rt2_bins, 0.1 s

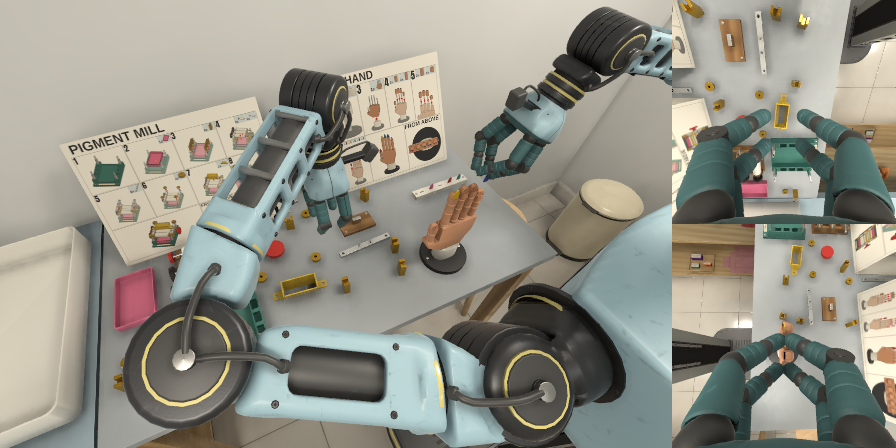R 346 -3 282, 6 51 -86, 100 -2 5, 0, tips 18 -5 131, 19 8 130, -19 6 131, -19 -8 131. L 405 278 237, 0 -1 -100, -100 4 0, 25, tips 18 21 131, 19 -21 131, -19 -21 131, -19 21 131. Base. Camera 60 401 676, 57 -23 -79, -41 -91 -3

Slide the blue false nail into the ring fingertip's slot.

0 128 130 127 128 128 128 255 128 128 128 128 128 128 128 128 128 128 128 128 128 128 128 128 128 128 198 128 128 128 128 128 128 128 128 128 128 128 128 128 128 128
